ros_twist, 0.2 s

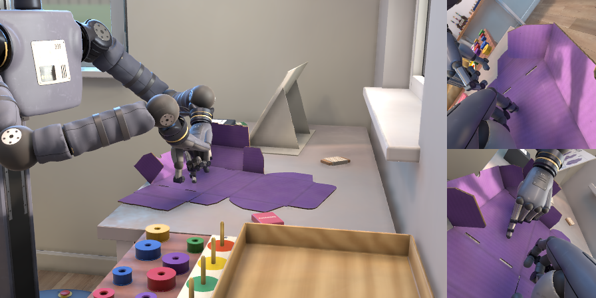R 545 -16 43, 6 6 -100, 1 100 6, 24, tips 17 20 107, 16 74 108, 7 43 74, -10 40 66, -21 39 60. L 491 131 13, 20 3 -98, -17 98 0, 64, tips 10 8 124, 11 -98 125, 6 -45 62, -10 -43 56, -22 -42 51. Base. Camera 1200 -1144 436, -43 87 -24, 89 45 0

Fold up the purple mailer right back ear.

right_twist: {linear: {x: 0.121, y: -0.069, z: -0.100}, angular: {x: 0.09, y: 0.20, z: 0.00}}
right_gripper: {position: 0.031}
right_thumb: {thumb_x: -0.001, thumb_y: -0.018, thumb_z: 0.005}
right_index: {index_x: -0.001, index_y: 0.014, index_z: 0.000}
right_middle: {middle_x: 0.000, middle_y: 0.000, middle_z: 0.000}
right_ring: {ring_x: 0.000, ring_y: 0.000, ring_z: 0.000}
right_little: {little_x: 0.000, little_y: 0.000, little_z: 0.000}
left_twist: {linear: {x: 0.000, y: 0.000, z: 0.000}, angular: {x: 0.00, y: 0.00, z: 0.00}}
left_gripper: {position: 0.050}
left_thumb: {thumb_x: 0.000, thumb_y: 0.000, thumb_z: 0.000}
left_index: {index_x: 0.000, index_y: 0.000, index_z: 0.000}
left_middle: {middle_x: 0.000, middle_y: 0.000, middle_z: 0.000}
left_ring: {ring_x: 0.000, ring_y: 0.000, ring_z: 0.000}
left_little: {little_x: 0.000, little_y: 0.000, little_z: 0.000}
cmd_vel: {linear: {x: 0.000, y: 0.000}, angular: {z: 0.00}}
